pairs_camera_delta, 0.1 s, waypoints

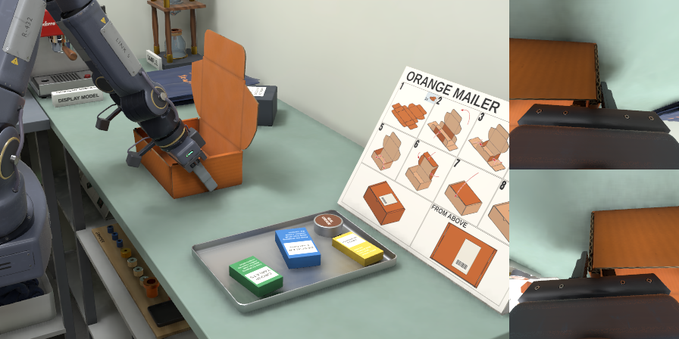R -98 25 1401, 49 69 53, -46 -31 83, 22. L -209 -62 1598, 45 66 61, -45 -42 79, 22. Base. Camera 625, 0 -91 -41

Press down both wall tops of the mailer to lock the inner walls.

R: position x=+2 y=+9 z=+0 rotation rx=-0.5 ry=+0.9 rz=-1.1 grip=-1 | L: position x=-1 y=+6 z=+7 rotation rx=+1.3 ry=+0.3 rz=-0.7 grip=-1 | base forward=+1 left=+1 turn_left=+0.0
